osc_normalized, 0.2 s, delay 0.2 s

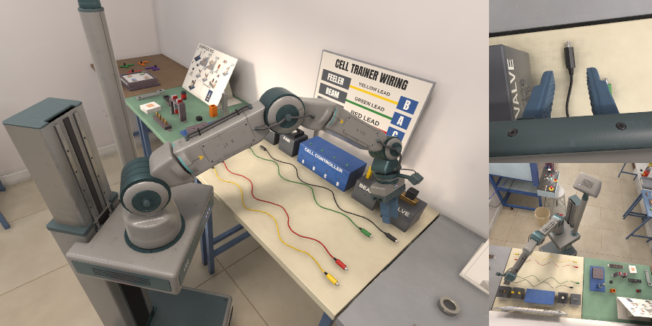R 740 203 928, 30 -29 -91, -69 -72 1, 34. Base. Camera 383 -471 1555, -13 80 -59, 98 18 4

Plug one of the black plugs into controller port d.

[0.004, 0.002, -0.002, -0.006, 0.001, 0.004, 0.38, 0.000, 0.000, 0.000]
